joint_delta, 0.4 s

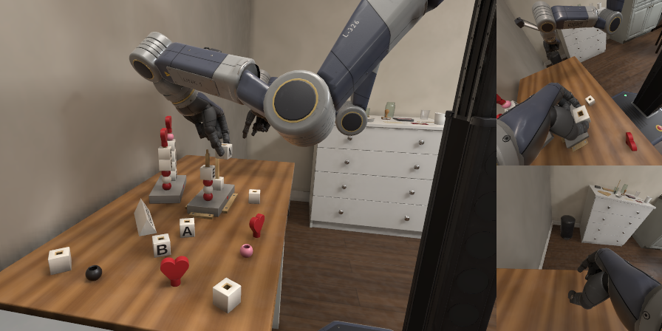R joints 33 15 -36 92 -34 -98 114, 465 -374 123, 38 -15 -91, -36 -93 0, 27, tips 15 17 124, 15 76 126, 6 43 74, -10 40 66, -21 39 60. L joints 14 44 -35 64 67 -109 -59, 441 73 168, -38 5 -92, 10 100 1, 14, tips 15 -26 124, 15 -65 125, 7 -44 63, -10 -41 57, -22 -41 52. Torso joints 666. Base. Camera 262 718 321, 18 -94 -28, -98 -19 2

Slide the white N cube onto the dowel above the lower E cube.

R500499500500500500500500t500500500m500500500r500500500l500500500 L389590533425522553591486t501487496i502513497m500499499r500499499l500500500 B500500500
